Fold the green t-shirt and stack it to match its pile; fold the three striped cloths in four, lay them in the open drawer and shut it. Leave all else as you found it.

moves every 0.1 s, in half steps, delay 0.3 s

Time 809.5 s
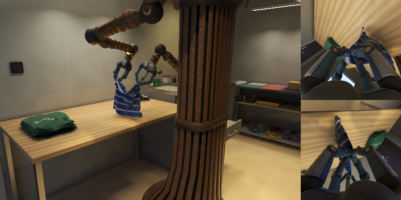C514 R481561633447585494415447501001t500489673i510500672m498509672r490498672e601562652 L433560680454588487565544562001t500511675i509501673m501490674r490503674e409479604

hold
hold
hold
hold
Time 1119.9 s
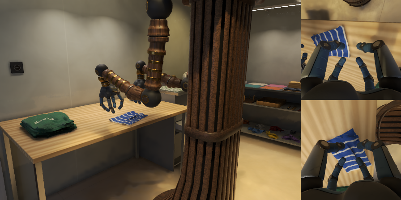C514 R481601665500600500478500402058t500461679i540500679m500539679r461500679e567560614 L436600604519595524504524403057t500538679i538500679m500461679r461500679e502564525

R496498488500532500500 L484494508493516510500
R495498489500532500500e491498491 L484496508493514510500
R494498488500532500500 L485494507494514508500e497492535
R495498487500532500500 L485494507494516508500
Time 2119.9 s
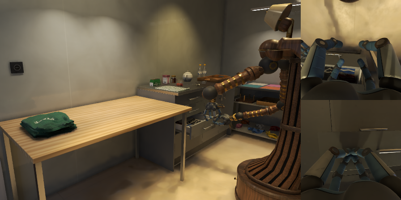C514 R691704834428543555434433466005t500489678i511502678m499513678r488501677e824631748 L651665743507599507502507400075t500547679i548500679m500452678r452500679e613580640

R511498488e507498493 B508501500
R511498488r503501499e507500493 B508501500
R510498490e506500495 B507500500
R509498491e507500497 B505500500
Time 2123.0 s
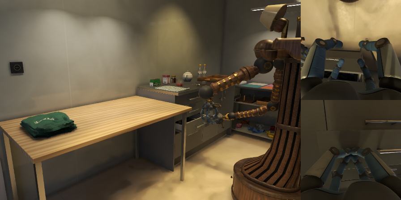C514 R674703851426536557438431462004t500489678i511501679m500512678r488501677e803634753 L646664748507599507502507400075t500547679i548500679m500452678r452500679e607580646

R477496523503500502500
R477496523
R475496524502502501500
R476496527503502502500
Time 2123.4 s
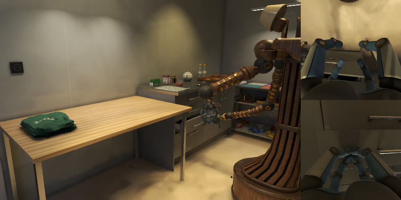C514 R668703857425533557439431461004t500489678i511501679m499512677r488500677e793634755 L646665748507599507502507400075t500547679i548500679m500452678r452500679e607580646

R478496524
R484496516
R489494512
R492496511
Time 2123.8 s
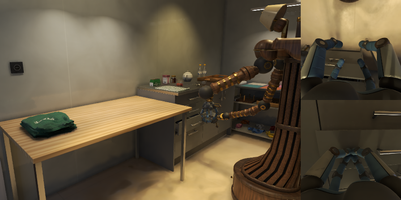C514 R662704862425531558440431460004t500489678i511501679m499512677r488500677e783634757 L646665748507599507502507400075t500547679i548500679m500452678r452500679e607580646

R491496513
R489496512
R489496512
R491496513
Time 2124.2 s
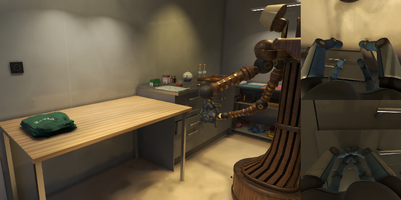C514 R659704865425531558440431460004t500489678i511501679m499512678r488500677e778632759 L646664748507599508502507400075t500547679i548500679m500452678r452500679e607580646

R492496511
hold
R503496500500500500500
hold
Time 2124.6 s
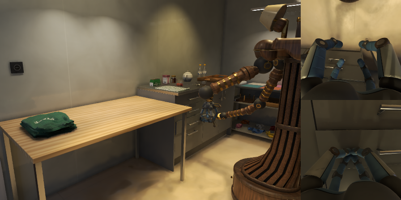C514 R657704868425531559440431460004t500489678i511501679m499513678r487500677e774631761 L646665748507599507502507400075t500547679i548500679m500452678r452500679e607580646

hold
hold
hold
R503496502
hold
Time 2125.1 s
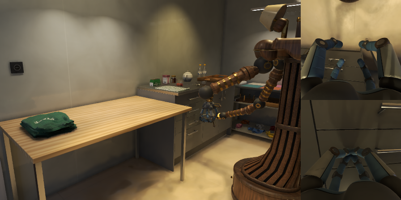C514 R656703868425531558440431460005t500489678i511501679m498513678r487501677e773631762 L646665748507599508502507400075t500547679i548500679m500452678r452500679e607580645

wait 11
Ri495499498
hold
hold
hold
hold
hold
hold
hold
hold
hold
hold
R500496500
R498496503r503501499
R497498505
R495498504
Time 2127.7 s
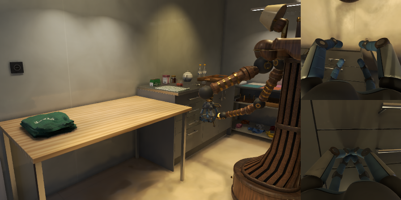C514 R657703868425531558440431460005t500489678i511501679m498513678r487500677e774631762 L646665748507599507502507400075t500547679i548500679m500452678r452500679e607580645

hold
hold
hold
hold
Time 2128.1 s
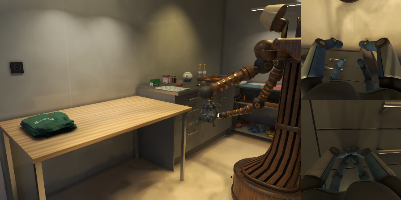C514 R655703869425531558440431460005t500489678i511501679m498513678r487501678e772630763 L646665748507599507502507400075t500547679i548500679m500452678r452500679e607580645

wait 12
R510492493498500499500i496500498 L501496498t500502500i502500500m500498500r498500500
R518488486497500498500t500501499i498500498m500499499r501501499 L501494496
R522486483496500495500t500499500i502500499m500503500r497501500 L502494494
R519486484496500495500t500497501i505499500m499506501r494501501 L501494496
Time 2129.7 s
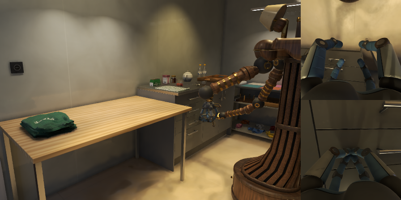C514 R655703869425531558440431460005t500489678i511501679m498513678r487501678e772630763 L646664748507599507502507400075t500547679i548500679m500452678r452500679e607580645

R519488484495500497500t500497501i505499501m499506501 L501494496t500502500i501500500m500499500r499500500
R519490479495498497500t500493501i509499501m500508501r492500502 L501494496i502500500m500498500r498500500
R525488476496498495500t500494500i506500500m501505500r495499500e552492520 L501494496499500502500
R527486475495498494500m501503500r497499500e553490518 L502492494
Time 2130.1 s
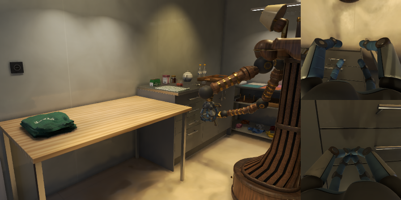C514 R660701866427535558437432463010t500487679i514501678m498517678r484502678e782631764 L645663748507599508502507400079t500549679i549500679m500450678r450500679e607580645

R527486472492498494500t500497500i503500500r498499500e554486524 L502492494t500502500i502500500m500498500r498500500
R534482465491500491500t500495500i506500500m501504500r495500500e566480532 L500490493
R543478457490500490500t500496500i504500500m501503500r497500500e575472536 L501488491t500503500i503500500m500497500r497500500
R547476455488498489500t500492500i508500500m501507500r493500500e575468539 L501486491
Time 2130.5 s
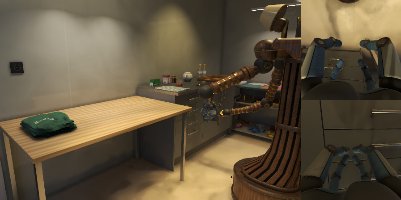C514 R665699861428541556435433465022t500480679i520501679m499522679r478501679e794630767 L646662747506600507502507400083t500551679i551500679m500449678r449500679e606579644

R547474455489498487500t500497500i503500500m500503500r498500500e569462541 L501486491499500502500t500503500i503500500m500497500r497500500
R538460456486498485500t500493500i507500500m500507500r493500500e562452558 L499484484t500503500i503500500m500497500r497500500
R532446459483498483500t500497500i503500500m500503500r497499500e551440573 L497478480497500500500
R530440458484498481500t500492500i508500500m501507500r493499500e540436575 L496476478t500503500i503500500m500497500r497500500
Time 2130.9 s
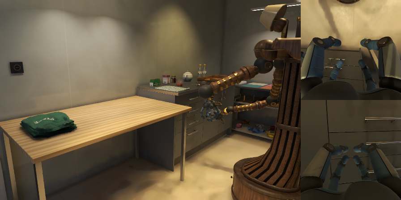C514 R674695852431549553431435470031t500475679i525500678m499526679r475501679e811625772 L646660745506600507502507400088t500554679i554500679m500446679r446500679e606578643

R527438458484500481500t500497500i503500500m501502500r498499500 L495476479499500502500i503500500m500497500r497500500
R527438458483500483500t500493500i507500500m500507500r493500500 L496478478t500503500i504500500m500496500r496500500
R526436460483498483500t500498500i503500500m500503500r497500500 L496478478499500502500
R526436460484498481500t500493500i508500500m500508500r492500500 L496476478t500504500i504500500m500496500r496500500
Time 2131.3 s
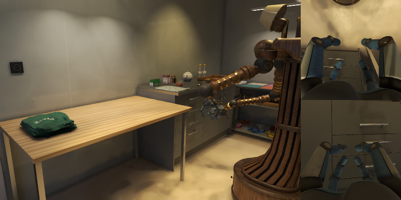C514 R683685841439564547422442478045t500467679i532500678m500532678r468500679e824614784 L645655741506600506502506400095t500558679i557500679m500443679r443500679e604576640

R525436459484498481500t500498500i503500500m500503500r497500500 L496476478497500500500t500503500m500498500r498500500
R525436459484500481500t500493500i507500500m500507500r492500500 L495478479t500504500i504500500m500496500r496500500
R526436460482500480500t500497500i503500500m500503500r497500500 L495478479499500502500
R526438460482500480500t500492500i508500500m500508500r492500500 L496478478t500504500i504500500m500496500r496500500
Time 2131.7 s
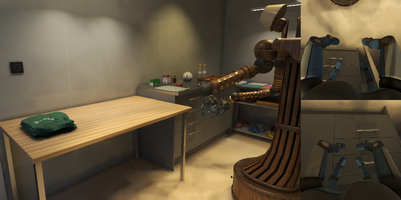C514 R690674832448576539415449484054t500463679i537500678m500537679r464500679e829603795 L644651737504600505502505400101t500560679i560500679m500439679r440500679e603573636

R525436459483500483500t500498500i503500500m500503500r497500500 L496476478499500502500
R525436459483498483500t500493500i507500500m500507500r493500500e484456540 L496476478497500500500t500504500i504500500m500496500r496500500
R525438461484498481500t500498500i503500500m500503500r497500500e481454541 L496476478
R523438460484500481500t500492500i508500500m500508500r492500500e476460537 L496478478499500502500t500504500i504500500m500496500r496500500
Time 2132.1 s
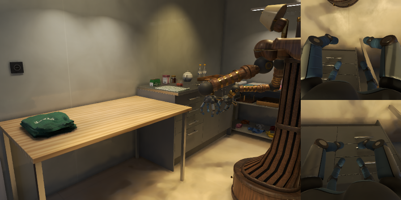C514 R698660821461588527408462492069t500455679i544500678m500544679r456500679e830593803 L643645732503600504502504400110t500565679i565500679m500435679r436500679e602570632

R522440462484500484500t500489500i511500500m500511500r489500500 L495480479
R512462476490500490500t500484500i516500500m500516500r484500500 L499486487
R500484493t500483500i517500500m500518500r483500500 L501494496
Rm500513500
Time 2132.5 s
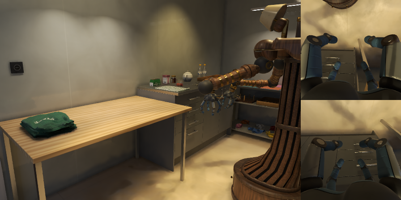C514 R705647812474595516404474496081t500449679i550500678m500550679r450500679e828584810 L642640727503600503502503400117t500569679i568500679m500432678r432500679e601567629

hold
Rr497500500
hold
R497498498
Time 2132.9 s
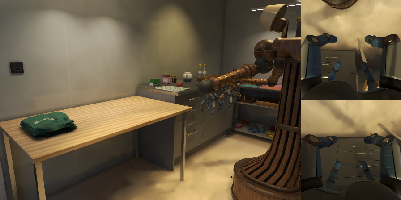C514 R706644810476596513403477497116t500432679i567500679m500567679r433500679e826582812 L641639726503600503502503400119t500570679i569500679m500431678r431500679e601566627

R496498499
hold
hold
hold
hold
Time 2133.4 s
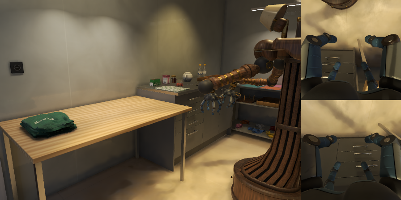C514 R706644810476596513403477496120t500430679i569500678m500570679r431500679e826582813 L641639726503600503502503400119t500570679i569500679m500431678r431500679e601566627

R500498497
hold
hold
hold
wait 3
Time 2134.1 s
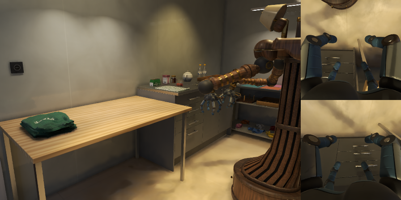C514 R705644810476596513403477496120t500430679i569500678m500570679r431500679e825582813 L641639726503600503502503400119t500570679i569500679m500431678r431500679e601566627

hold
hold
hold
hold
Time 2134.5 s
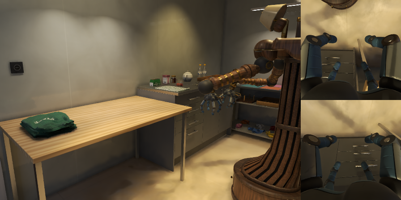C514 R705644810476596513403477496120t500430679i569500678m500570679r431500679e825582813 L641639726503600503502503400119t500570679i569500679m500431678r431500679e601566627

hold
hold
hold
hold
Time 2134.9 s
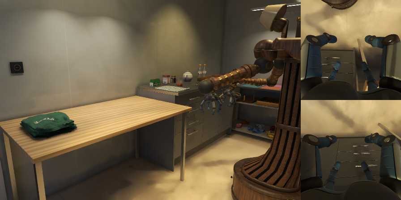C514 R705644810476596513403477496120t500430679i569500678m500570679r431500679e825582813 L641639726503600503502503400119t500570679i569500679m500431678r431500679e601566627

done
